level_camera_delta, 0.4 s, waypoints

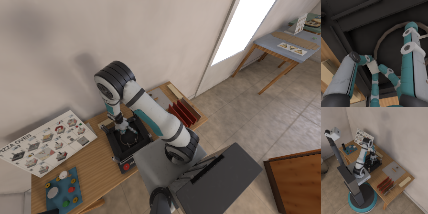R -299 856 357, 0 100 0, -62 0 -79, 31, tips 0 -22 146, 101 -33 139, 11 15 143, -16 26 147, -101 -33 139. Base. Camera 906, 0 83 56, 100 0 0

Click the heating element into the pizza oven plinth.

R502500502500506500485t500513493i500500501m497496498r508481492l500500501 B500500500
